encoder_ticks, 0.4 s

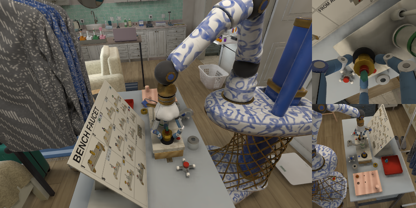R joints -57 33 -27 99 19 52 165, 440 282 100, -1 0 -100, -80 -60 0, 49, tips 0 -33 146, 28 16 146, -28 16 146. Torso joints 520. Base. Camera 446 729 536, 6 -83 -56, -100 -4 -4
1404,2425,1742,3180,2260,2640,3927,49,0,-33,146,28,16,146,-28,16,146,520,0,0,2048

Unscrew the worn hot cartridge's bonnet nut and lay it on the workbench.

1245,2498,1505,3179,2445,2697,4008,40,0,-29,146,24,14,146,-22,12,146,519,0,0,2048
